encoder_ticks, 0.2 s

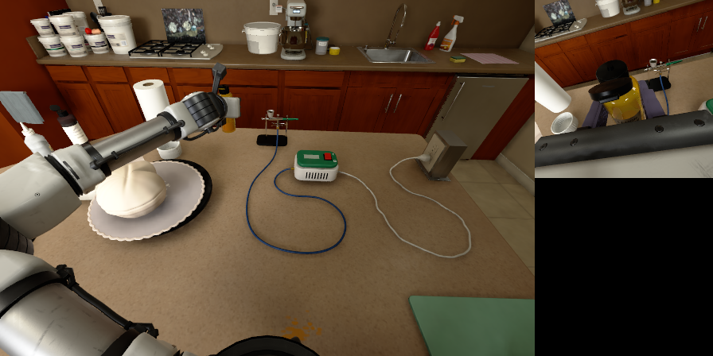R joints -72 105 86 108 -52 -35 120, 899 115 1189, 93 -10 -34, -10 -99 1, 43. Torso joints 680. Base. Head 0 42. Camera 254 0 1479, 74 0 -67, 0 -100 0
1225,3247,3021,3272,1460,1649,3412,43,680,0,0,2048,2048,2525

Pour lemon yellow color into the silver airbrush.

1158,3283,3054,3244,1356,1758,3504,42,680,0,0,2048,2048,2525
